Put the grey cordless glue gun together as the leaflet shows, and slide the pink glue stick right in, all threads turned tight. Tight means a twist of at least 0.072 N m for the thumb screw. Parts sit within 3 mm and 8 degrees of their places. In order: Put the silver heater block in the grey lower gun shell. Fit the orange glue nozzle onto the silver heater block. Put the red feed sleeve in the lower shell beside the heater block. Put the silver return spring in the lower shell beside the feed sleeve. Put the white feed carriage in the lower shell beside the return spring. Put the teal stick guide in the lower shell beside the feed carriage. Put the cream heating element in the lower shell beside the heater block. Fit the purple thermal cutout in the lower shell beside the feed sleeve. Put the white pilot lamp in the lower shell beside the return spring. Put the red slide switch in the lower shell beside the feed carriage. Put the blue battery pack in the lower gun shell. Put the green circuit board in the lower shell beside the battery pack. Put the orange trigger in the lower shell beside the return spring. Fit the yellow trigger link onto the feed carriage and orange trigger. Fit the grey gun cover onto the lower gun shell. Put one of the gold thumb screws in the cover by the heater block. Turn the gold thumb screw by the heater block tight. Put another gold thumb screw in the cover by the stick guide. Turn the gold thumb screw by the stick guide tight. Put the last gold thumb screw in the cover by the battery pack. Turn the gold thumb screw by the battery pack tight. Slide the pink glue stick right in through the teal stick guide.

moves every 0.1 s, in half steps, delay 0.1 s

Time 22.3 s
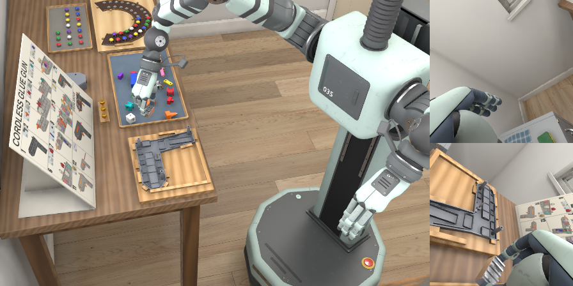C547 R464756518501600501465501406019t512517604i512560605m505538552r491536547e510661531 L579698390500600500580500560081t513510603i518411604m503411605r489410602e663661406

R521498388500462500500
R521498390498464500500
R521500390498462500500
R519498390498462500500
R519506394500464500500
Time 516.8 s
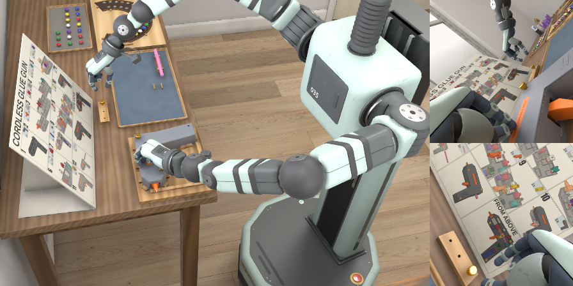C547 R428756542501600501411501455012t513522605i513557606m505537562r492534555e506667564 L467759474458586530569552450000t511460602i518460605m503458605r489458602e554697411

R498506494500498500500
R498512490
R496528488500498500500
R496540488500498500500
R498548494
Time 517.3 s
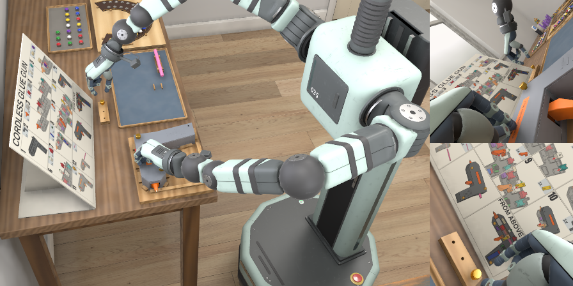C547 R427760540501600501411501454012t513522605i513557606m505537562r492534555e505670563 L467759474458586530569552450000t511460602i518460605m503457605r489458602e554697411

R502544496
R502532500
R500518500
hold
hold
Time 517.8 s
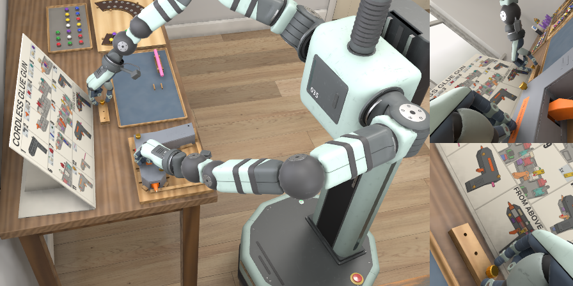C547 R427768540501600501412501453012t513522605i513557606m505537562r492534555e502676562 L467759474458586530569552450000t511460602i518460605m503458605r489458602e554697411

Rt500501500i500499500
Rt500505500i500495500
Rt500506500i500494500
Rt500505500i501494500
Rt500505500i501494500
Rt500501499i500498499
Rt501506498i501493498m500500499r500500499
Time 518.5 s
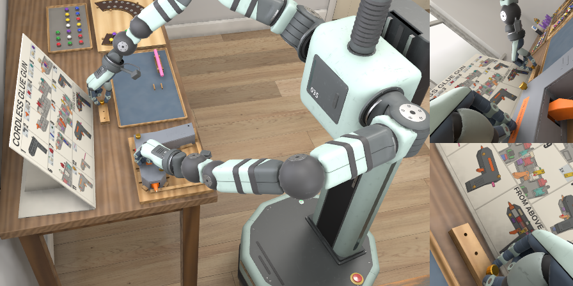C547 R427768540501600501412501453004t513527605i513551606m505537562r492534555e502676562 L467759474458586530569552450000t511460602i518460605m503458605r489458602e554697411

Rt501512496i502488495m500500497r500500497
Rt501515495i502486495
Rm500500497
Rm500500497r500500498
Rr500500498
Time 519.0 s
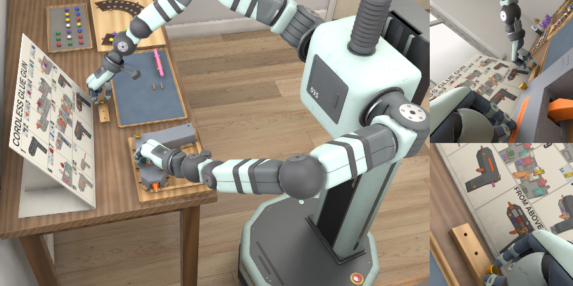C547 R427768540501600501412501453002t512528604i513549605m505537559r492534553e502676562 L467759474458586530569552450000t511460602i518460605m503458605r489458602e554697411

Rm500500497r500500498
hold
R500494498m500500498r500500498
R500484498m500500498
R502466500
R502444500t502514496m500500498r500501498
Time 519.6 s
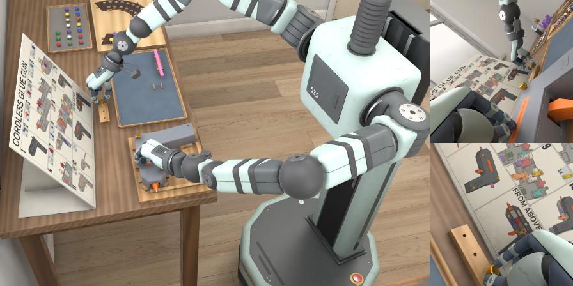C547 R426767540501600501412501453002t512528604i513549605m506537555r492534549e502675562 L467759474458586530569552450000t511460602i518460605m503458605r489458602e554697411

R506434496500498500500
R516438492500492500500
R538456482500482500500
R568478468500470498500m500501499r500501499e526462518
R590492459502462498500
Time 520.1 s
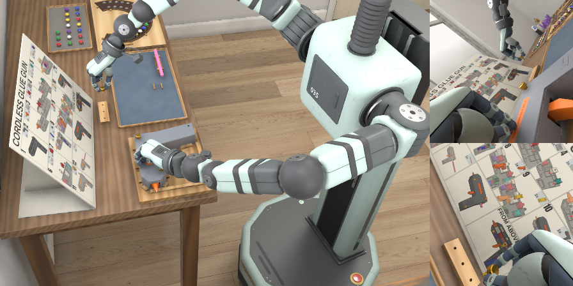C547 R430753538501600501415501448002t513529604i513550605m506537553r492535547e507665564 L467759474458586530569552450000t511460602i518460605m503458605r489458602e554697411

R598498455500456500500
R602500453500454500500
R602500455500454500500
R602500453500454498500
R602500453500454498500
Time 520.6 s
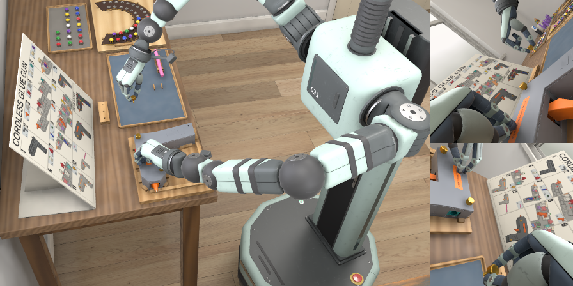C547 R455752527500600501440501420003t513529604i513550605m506538552r492536547e515655567 L467759474458586530569552450000t511460602i518460605m503457605r489458602e554697411

R602500453500454498500
R602500453500454500500
R598504455500456500500
R596510457500458498500
R576512467498466498500
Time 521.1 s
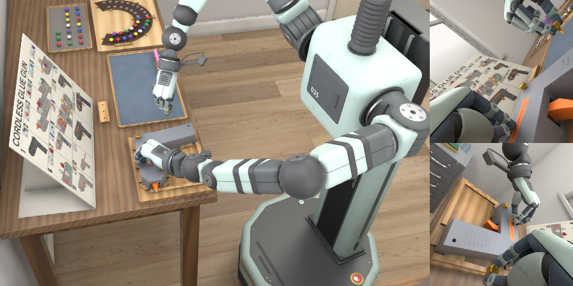C547 R482752515500600501477501403003t513529604i513550605m506538552r492536547e519649564 L467759474458586530569552450000t511460602i518460605m503457605r489458602e554697411

R546510478498478498500
R522506490500490500500
R508502496
hold
hold
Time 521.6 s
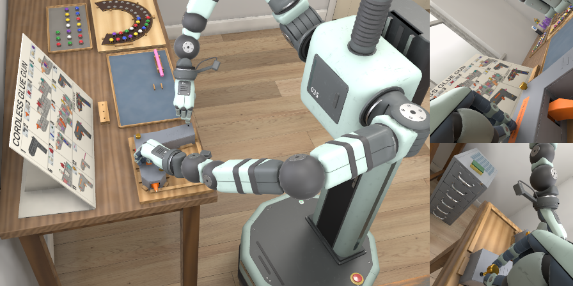C547 R493754509500600501495501400003t513529604i513550605m506538552r492536547e519648561 L467759474458586530569552450000t511460602i518460605m503457605r489458602e554697411

hold
R500498500500500498500
R500500500
R500504500498500498500
R500510500e492512508
R500512500500500498500e490514506
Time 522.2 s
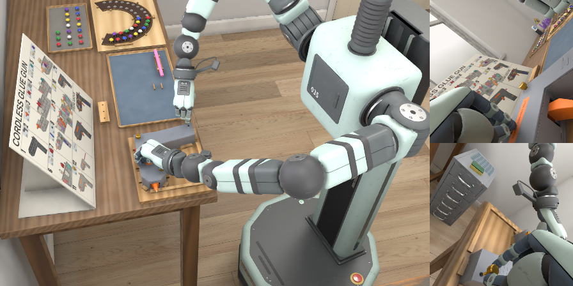C547 R493754509501600500495500400003t513529604i513550605m506538552r492536547e519649561 L467759474458585530569552450000t511460602i518460605m503457605r489458602e554697411

R500510498e492510500
R500506500e494506496
hold
hold
hold
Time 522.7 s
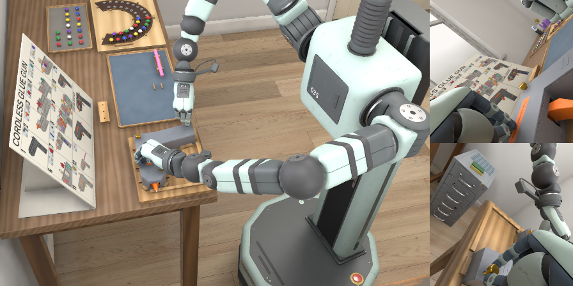C547 R493757509502600500495500400003t513529604i513550605m506538552r492536547e517651562 L467759474458585530569552450000t511460602i518460605m503457605r489458602e554697411

R502504498
R502508498500498502500
R502510500
R500508500502502502500t502513495i502487495r500501500
R500504500502520502500
R500502500500544502500
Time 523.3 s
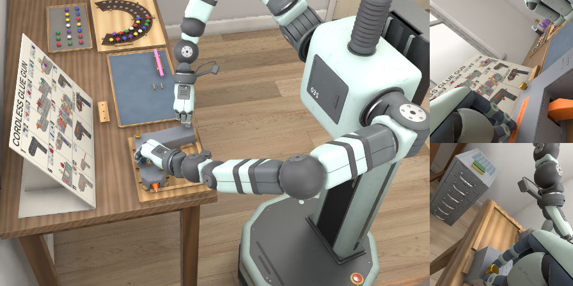C547 R493758509501600501495501400003t513528604i513549605m506538552r492536547e516651561 L467759474458586530569552450000t511460602i518460605m503457605r489458602e554697411

R500502502500576500500
R500502502500596500500
R500502502500596500500
R500502500500588500500
R500502500500580500500
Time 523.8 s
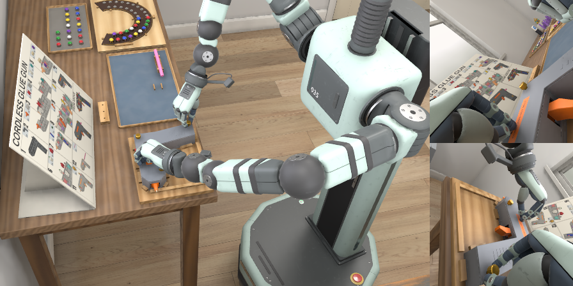C547 R493758510501600501436501424003t513528604i513549605m506538552r492536547e520646555 L467759474457586530569552450000t511460602i518460605m503457605r489458602e554697411

R500502500500578500500
R502502500500576500500
R502502500500576500500
R502502500502580500500e549514390
R502502500502588500500e524518432
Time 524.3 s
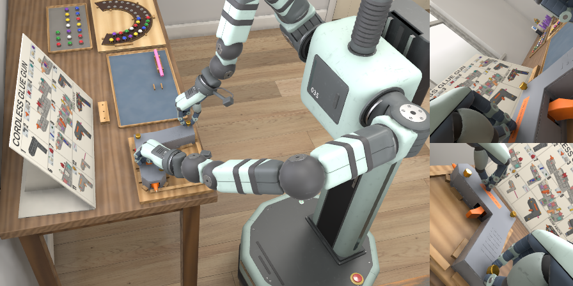C547 R493758510501600500402501482003t513528604i513549605m506538552r492536547e532642521 L467759474458585530569552450000t511460602i518460605m503457605r489458602e554697411

R500502500500598500500e498522462
R500502500500604500500t503513496i502488496
R500502500500608500500e472530484
R502502500500610500500
R502502500498614498500
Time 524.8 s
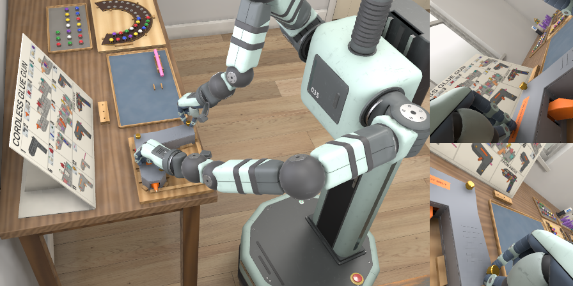C547 R493758510500600500422500563003t512528604i513549605m506538552r492536547e533648510 L467759474457585530569552450000t511460602i518460605m503457606r489458602e554697411

R502502498500612498500
R500502498500610498500
R500502498500610500500
R500502498498610500500
R500502498498608498500
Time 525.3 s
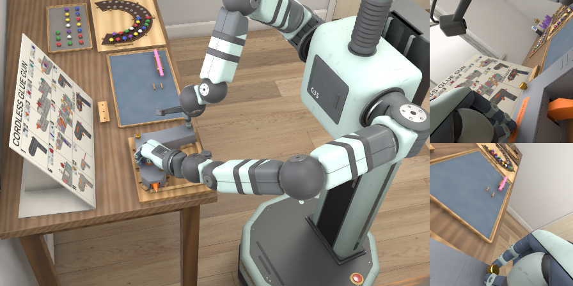C547 R494758510500600500511500599003t513528604i513550605m506538552r492536547e522657511 L467759474457585530569552450000t511460602i518460605m503457606r489458602e554697411

R500502498498590498500
R498502500500570498500
R498502500500540500500
R500502500500516500500
hold
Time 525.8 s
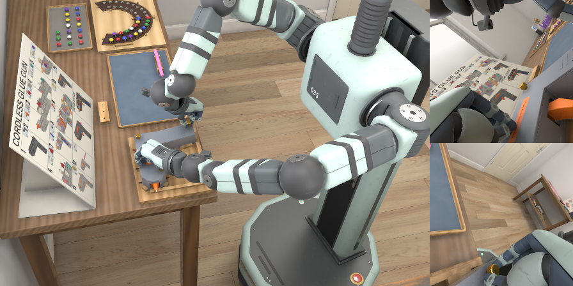C547 R494758509500600500573500568003t513529604i513550605m506538552r492536547e511664521 L467759474458585530569552450000t511460602i518460605m503457605r489458602e554697411

hold
Ri502489496
Rt501509498i501493498m500499502
Rt500496502i500508502m499497515r500499501
Rt499480502i503526502m498511540r500498504
Rt499468500i503530500m497541548r500498506
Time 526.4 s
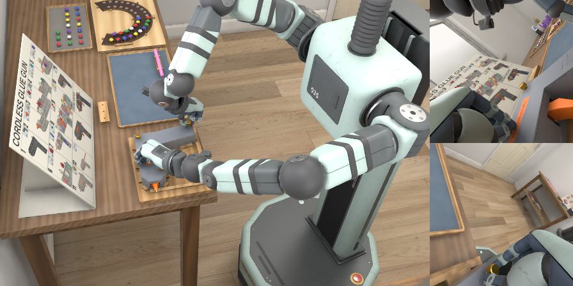C547 R494758509500600500574500567003t514528605i513551606m506536557r492536547e510664521 L467759474458585530569552450000t511460602i518460605m503457606r489458602e554697411

Rt499468498i504523499m499553535r500499507
Rt500479497i505517497m502542513
Rt500488498i504511498r500500503
Rm501507499 Lt502500500
Li500503499
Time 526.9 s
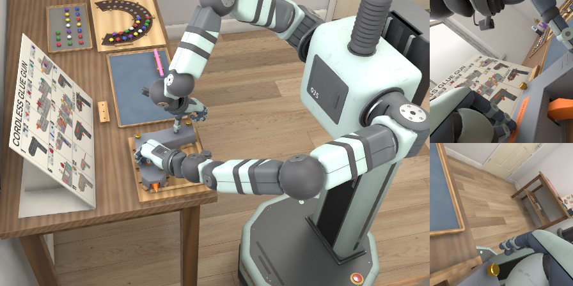C547 R494758509500600500574500567081t513492604i519587605m505587606r492534555e510664522 L467759474458585530569552450000t511460602i518460605m503457606r489458602e554697411

Rt500499500m500501500 Li500504499
hold
Lt502499500
Rt500506501i500499500m500499500 Li498504498
Rt500509501i500496500m500495500
Rt500511501i500493500m500492500
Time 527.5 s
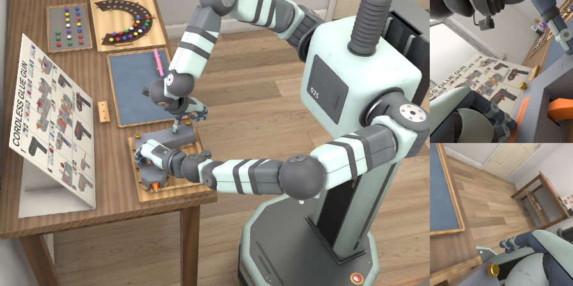C547 R494758509500600500574500567081t513491604i520587605m505590605r492534555e510664522 L467759474458585530569552450000t511460602i519461605m503457606r489458602e554697411

Rt500511500i500492499m500490500
Rt500511500m500489500 Lt503499500
Rt500511500i500494499m500489500
Rt500511500i500492500m500489500
Rt500511500i500490500m500489500
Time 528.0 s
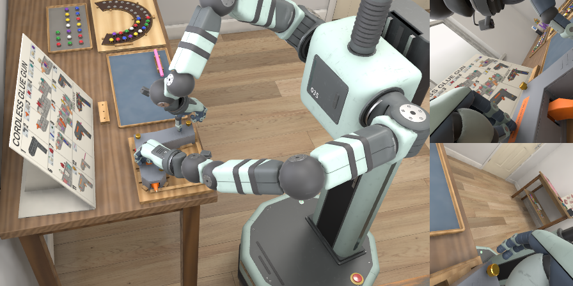C547 R494758509500600500574500567054t513508604i520575605m505575605r492534555e510664522 L467759474458585530569552450000t511460602i518461604m503457606r489458602e554697411

Rt500511500i500489500m500489500
Rt500503500i500489500m500489500
Rt500502500i500495500m500495500
Rt500503500i500495500m500495500
Rt500501500i500499500m500499500
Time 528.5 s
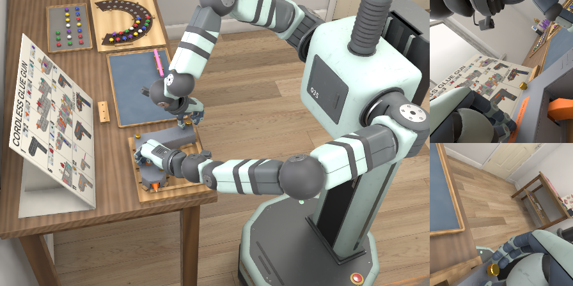C547 R494758509500600500574500567028t513519605i520560605m505559605r492534555e510664522 L467759474458585530569552450000t511459602i518461604m503457606r489458602e554697411

Rt500506499i500497500m500496499r500500499
R500500500500498500500t500501500m500499500r500499500
R498498502500480500500t500503500m500498500
R496496502500454500500t500499500m500501500r500500501
R498496500500424500500
R500498500500400502500
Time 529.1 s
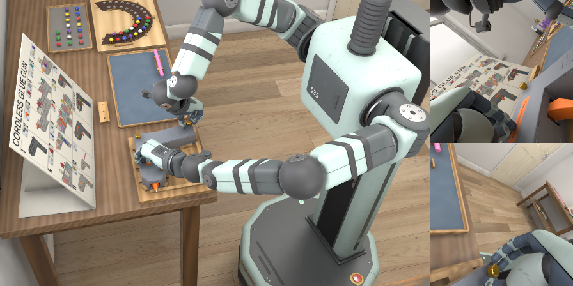C547 R493758510500600499563500578020t513523604i520556605m505556605r492533555e513663518 L467759474458585530569552450000t511460602i518461604m503457606r489458602e554697411

R502498500500388500500
R500498502500384500500
R500500502500386500500e560458480
R500500502500384500500
R500500502500384500500
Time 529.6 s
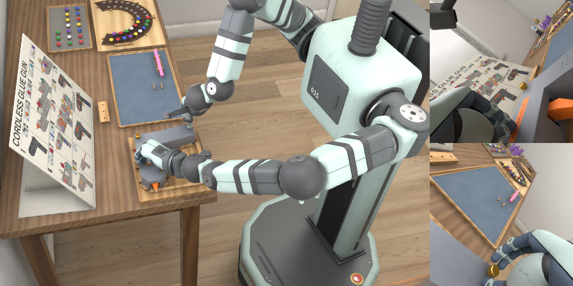C547 R493757510501600500471500596022t513522604i520556605m505557605r492534556e528653509 L467759474458585530569552450000t510460602i518461604m503457606r489458602e554697411

R498500502498384500500
R498500502498384500500
R498500500498384500500
R498498500498398502500
R498498500498412502500e447490610
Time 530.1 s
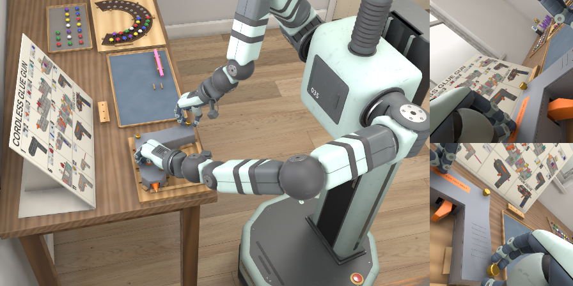C547 R494758510502600501403502523022t513522604i520556605m505557605r492534556e533644516 L467759474457585530569552450000t510459602i518461604m503457606r489458602e554697411

R498500502500422502500
R496500502500426502500
R498500502502426502500
R498498502502426500500
R498500502500420500500e485548640
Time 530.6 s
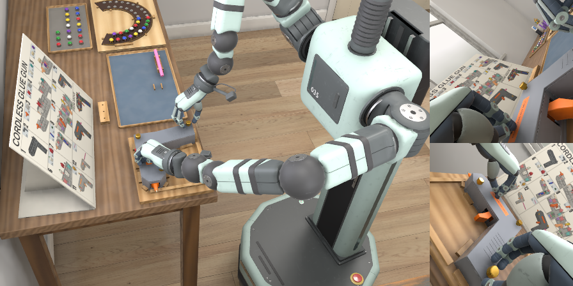C547 R494758510501600500412501453022t513522604i520556605m505557605r492534556e520645550 L467759474458585530569552450000t510460602i518461604m503457606r489458602e554697411

R498500500500412500500
R500500500500402502500
R500500500502394502500
R500500500500386500500
R500500498500382500500
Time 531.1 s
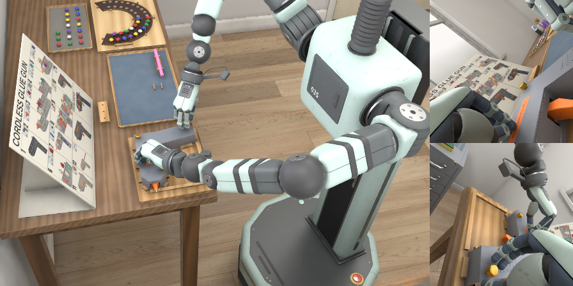C547 R494758510500600501473501404022t513522604i520556605m505557605r492534556e518655574 L467759474458586530569552450000t510459602i518461604m503457606r489458602e554697411

R500500498500382500500
R502502498502382500500
R504500498502384500500
R504500498500382500500
R502500498500388500500t500501500i500498500m500498500
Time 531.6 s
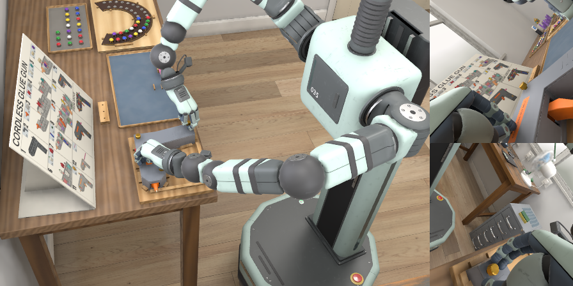C547 R493758510499600500571501429022t513522604i520556605m505557605r492534556e510658556 L467759474458586530569552450000t510460602i518461604m503457605r489458602e554697411

R502500500500410498500t500504500i500495500m500495500
R502500500500436498500
R500500500500468500500t500504500i500495500m500495500
R500500500500494500500t500504500i500495500m500495500
R500500502500524500500i500495500m500495500
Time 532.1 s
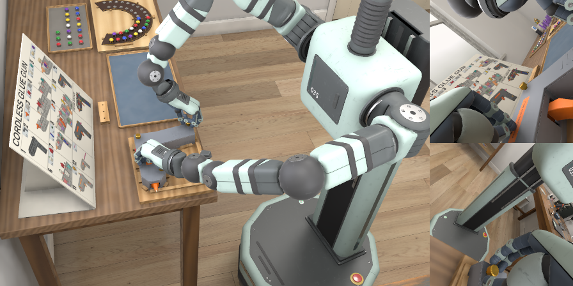C547 R493757509500600499600500492013t513526604i520552605m505552605r492534556e510659534 L467759474458585530569552450000t510459602i518461604m503457606r489458602e554697411

R500500502500552500500t500504500i500500499m500495500e490502568
R500500502500582500500t500501500i500498499m500499500
R498500504500606500500t501504499i499496499m500498499r500500499
R500500504500616500500t501508498i499494499m500497498r500500497
R500500502500616500500t502508497i499494498m500495497
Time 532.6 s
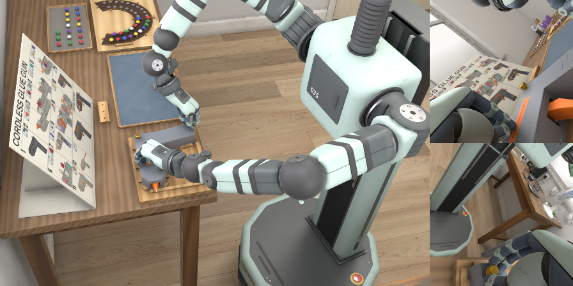C547 R493758510499600500581500441008t512528605i520550605m505549606r492534556e509658553 L467759474458585530569552450000t510459602i518461604m503457606r489458602e554697411

R500500500500616500500t502509497i499494498
R500500500500616500500t502509497i499494498m500494497r500500498
R500500500500616500500r500500498e528494552
R500500500500616500500r500500498
R500498500500610500500r500500498
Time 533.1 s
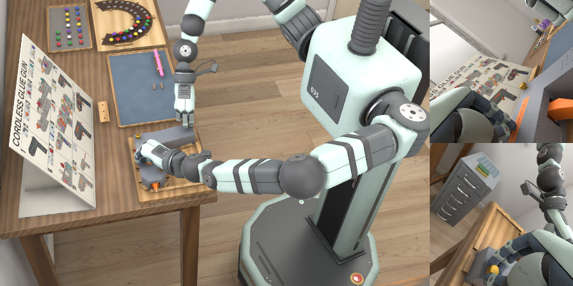C547 R494758510500600501490501401006t513529604i520549605m506548605r492534552e517657574 L467759474458586530569552450000t510459602i518461604m503457606r489458602e554697411

R500498500500600500500
R500500500500590500500r500500498
R500500498500582500500
R500500498500576500500
R500500498500574500500r500501498
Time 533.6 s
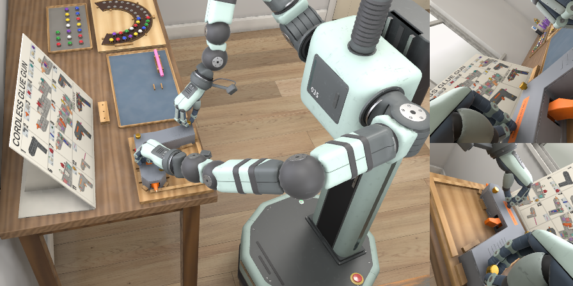C547 R494758510501600501417501444007t513529604i521549606m506548605r492534549e519648558 L467759474458586530569552450000t510459602i518461604m503457606r489458602e554697411

R500500498500574500500
R500500498500576500500
R500500498498584500500
R500500500498600500500t502510497r500501500
R500500500498614500500
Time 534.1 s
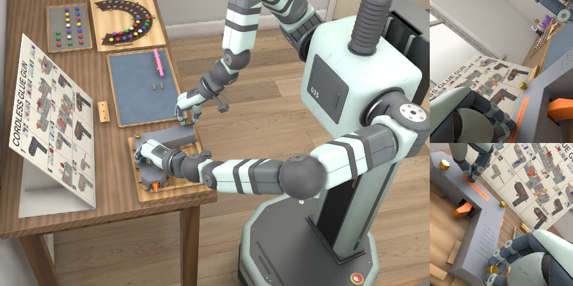C547 R493757510501600501400501509006t512529604i520548605m506548605r492535547e530644521 L467759474458585530569552450000t510459602i518461604m503457606r489458602e554697411

R500500498500618500500
R500500498500618500500
R498500498500620500500
R498502500498618498500
R498502500498616498500
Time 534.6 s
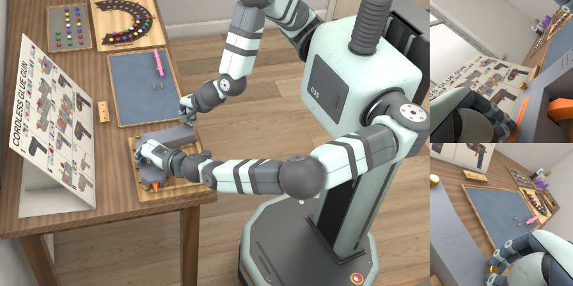C547 R493757510500600500456500590006t513529604i520548605m506548605r492536547e530651508 L467759474458585530569552450000t510459602i518461604m503457606r489458602e554697411

R498502500498618500500
R498502500498618500500t503510497
R498502500498608498500
R498502500498584498500
R498502500500556500500
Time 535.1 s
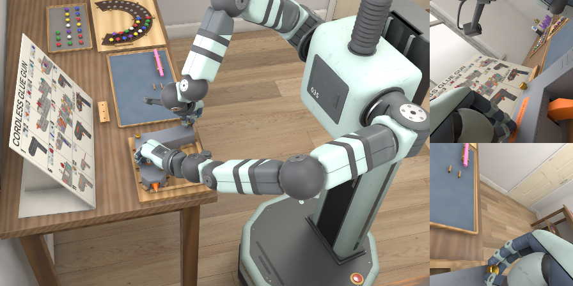C547 R493757509500600499554501584006t513529604i521549605m506548605r492536547e515661516 L467759474458585530569552450000t510459602i518461604m503457606r489458602e554697411

R498502500500526500500
hold
hold
Rt501505498i499497499m499497499
Rt500501500i500499500m500499500
Rt500499500i500501500m500501500
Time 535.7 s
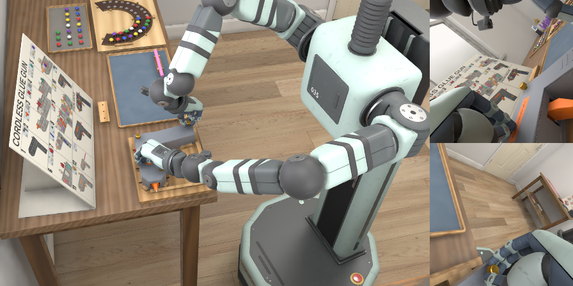C547 R493758509500600499573501568008t513529604i521549606m506549605r492536547e511664521 L467759474457585530569552450000t510459602i518461604m503457606r489458602e554697411

hold
Rt500499500i500501500m500501500
Rt500499500i500501500m500501500
Rt500496500i500504500m500505500
Rt500495500i500507499m500508499r500499504
Ri499506499r500498505
Ri499503500m500503500r500498505
R500500502500490500500i499500500m500500501r500499504
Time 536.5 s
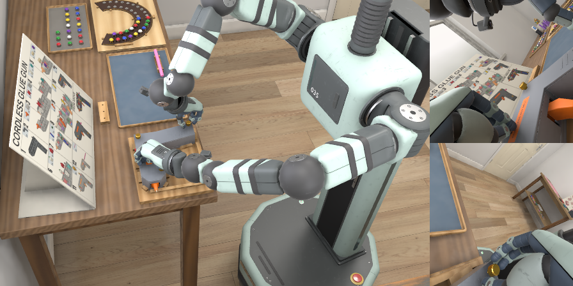C547 R493758509500600499573501568021t513523604i520557605m506557604r492534551e511664521 L467759474458585530569552450000t510459602i518461604m503457606r489458602e554697411

R500498502500466500500r500500503
R500498500500436500500i500499500
R502498500500408500500
R502500502500392500500r500500501
R502500502500384500500
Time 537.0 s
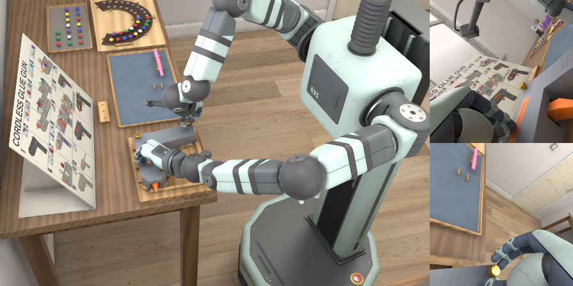C547 R493757510500600499530501595021t513523604i520556605m506557605r492534555e518659513 L467759474458585530569552450000t510459602i518461604m503457606r489458602e554697411

R500500500500384502500
R500498500500384502500
R500500502500384500500
R500500502500384500500
R498500502500384500500
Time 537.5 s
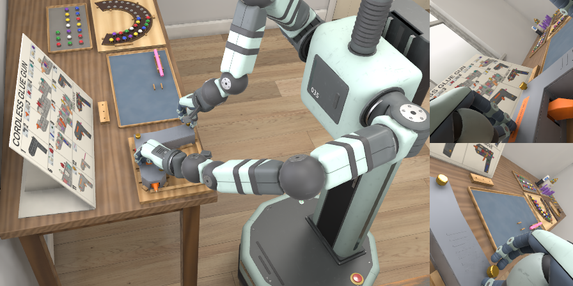C547 R493757510501600500432501573021t513523604i520556605m506557605r492534556e532649508 L467759474458585530569552450000t510459602i518461604m503457606r489458602e554697411

R498500500498384500500e484476560
R498498500498392500500
R498498502498406502500
R498498502500420502500
R498500500500424502500
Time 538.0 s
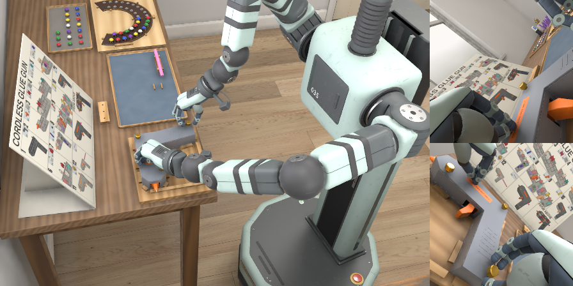C547 R494757510501600500401501489021t513523604i520556605m506557605r492534556e528643525 L467759474458585530569552450000t510459602i518461604m503457606r489458602e554697411

R496500500500426502500
R496500502500426500500e467538660
R498500502502422500500
R500500502502412500500
R500500500500404502500
